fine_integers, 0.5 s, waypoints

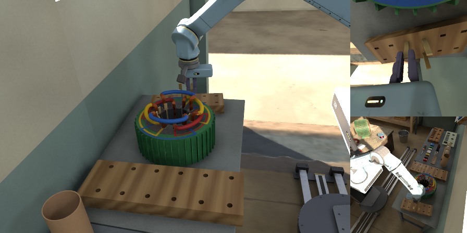R 668 -2 92, 0 0 -100, 99 16 0, 10. Base. Camera 471 864 561, 24 -80 -55, -97 -24 -8
66764,-224,9182,20288,23949,-18,1004,0,0,0

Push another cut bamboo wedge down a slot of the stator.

66765,-224,10482,20275,23956,-17,0,0,9,0
